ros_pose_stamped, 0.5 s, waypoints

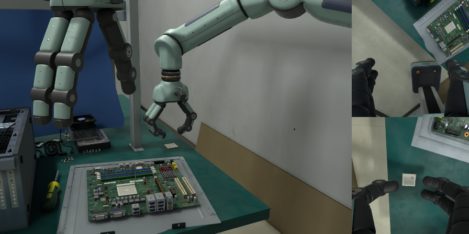R 769 -326 46, 0 1 -100, 71 71 1, 46, tips 0 -35 159, 15 34 160, -15 34 160. L 656 230 304, 0 0 -100, 0 -100 0, 152, tips 0 92 177, 15 -91 178, -15 -91 178. Camera 382 625 409, 35 -89 -28, -93 -36 0
right_pose: {position: {x: 0.7694, y: -0.3258, z: 0.0457}, orientation: {x: -0.382, y: -0.924, z: -0.005, w: 0.002}}
right_gripper: {position: 0.0462}
right_thumb: {thumb_x: 0.0000, thumb_y: -0.0350, thumb_z: 0.1586}
right_index: {index_x: 0.0152, index_y: 0.0337, index_z: 0.1601}
right_middle: {middle_x: -0.0152, middle_y: 0.0337, middle_z: 0.1600}
left_pose: {position: {x: 0.6560, y: 0.2303, z: 0.3037}, orientation: {x: 1.000, y: 0.000, z: 0.001, w: 0.001}}
left_gripper: {position: 0.1523}
left_thumb: {thumb_x: 0.0000, thumb_y: 0.0921, thumb_z: 0.1766}
left_index: {index_x: 0.0152, index_y: -0.0906, index_z: 0.1780}
left_middle: {middle_x: -0.0152, middle_y: -0.0906, middle_z: 0.1780}

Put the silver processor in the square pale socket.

right_pose: {position: {x: 0.7711, y: -0.3334, z: 0.0011}, orientation: {x: -0.381, y: -0.925, z: -0.001, w: -0.002}}
right_gripper: {position: 0.0465}
right_thumb: {thumb_x: 0.0000, thumb_y: -0.0351, thumb_z: 0.1584}
right_index: {index_x: 0.0152, index_y: 0.0339, index_z: 0.1595}
right_middle: {middle_x: -0.0152, middle_y: 0.0340, middle_z: 0.1594}
left_pose: {position: {x: 0.6559, y: 0.2305, z: 0.3036}, orientation: {x: 1.000, y: 0.000, z: 0.001, w: 0.001}}
